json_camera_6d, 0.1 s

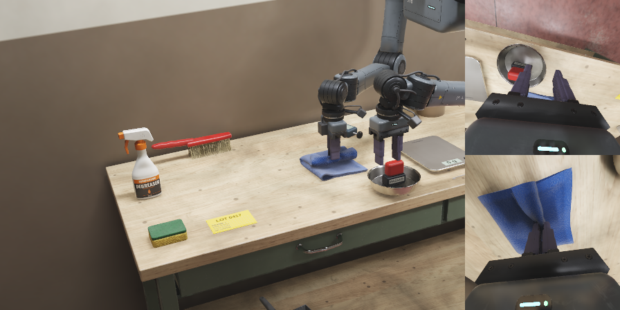R 320 -2 1809, 8 90 43, 24 40 -89, 9. L 427 7 1575, 9 90 43, -93 23 -29, 45. Camera 843, -8 -90 -42
{"right": {"position": [0.320, -0.002, 1.809], "rotation": [0.968, -0.176, 0.181, 0.238, 0.397, -0.887], "gripper": 0.009}, "left": {"position": [0.427, 0.007, 1.575], "rotation": [0.364, 0.372, -0.854, -0.927, 0.231, -0.295], "gripper": 0.045}}

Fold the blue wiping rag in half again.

{"right": {"position": [0.324, 0.006, 1.799], "rotation": [0.968, -0.176, 0.181, 0.238, 0.396, -0.887], "gripper": 0.007}, "left": {"position": [0.427, 0.007, 1.574], "rotation": [0.364, 0.372, -0.854, -0.927, 0.231, -0.295], "gripper": 0.045}}
